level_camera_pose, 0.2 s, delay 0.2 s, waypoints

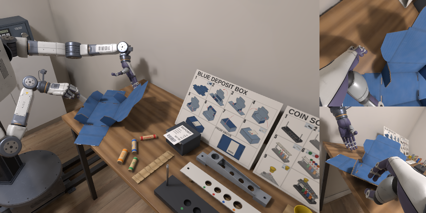R -474 694 1070, 47 84 27, 88 -45 -13, 25, tips 15 27 124, 24 67 125, 6 67 125, -10 41 66, -22 39 60. L -216 678 1172, -45 51 -74, -76 -65 1, 96, tips 16 36 107, 21 -130 107, 4 -131 108, -13 -131 105, -31 -125 83. Base. Camera 1553, 0 58 81, 100 0 0
R382673517547584527588455487025t500500500i500500500m500500500r500500500l500500500 L446669543455551426424435501096t500500500i500500500m500500500r500500500l500500500 B500500500

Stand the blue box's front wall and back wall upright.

R385676517547584527588455487021t500502500m500498500r500500499l501500499 L444670540t499500499i500500501
